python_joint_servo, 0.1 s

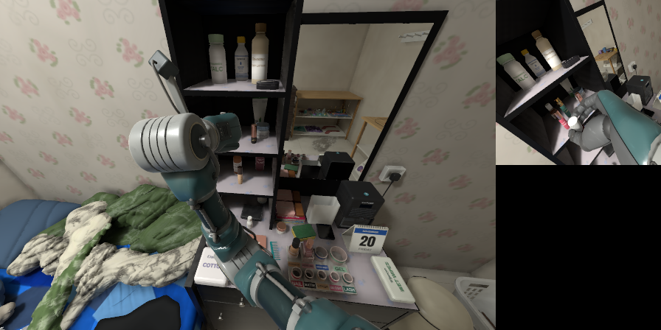R joints 56 -17 -25 120 -50 -116 84, 547 -43 821, 89 20 -41, 24 -97 3, 15, tips 16 31 124, 24 61 126, 6 61 126, -10 43 56, -22 41 51. Torso joints 699. Base. Head -15 34. Camera 139 -24 979, 80 -21 -56, -26 -97 0
arm.servo_j([0.977, -0.296, -0.442, 2.095, -0.874, -2.016, 1.459])
arm.gripper.move(0.015)
arm.move_thumb(0.016, 0.031, 0.124)
arm.move_index(0.024, 0.061, 0.126)
arm.move_middle(0.006, 0.061, 0.126)
arm.move_ring(-0.010, 0.043, 0.056)
arm.move_little(-0.022, 0.041, 0.051)
torso.move(0.699)
base.move(0.000, 0.000, 0.000)
head.move(-0.262, 0.593)

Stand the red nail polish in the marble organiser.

arm.servo_j([0.813, -0.205, -0.499, 2.227, -0.935, -2.014, 1.497])
arm.gripper.move(0.000)
arm.move_thumb(0.018, 0.044, 0.120)
arm.move_index(0.023, 0.053, 0.123)
arm.move_middle(0.006, 0.055, 0.123)
arm.move_little(-0.021, 0.041, 0.051)
torso.move(0.697)
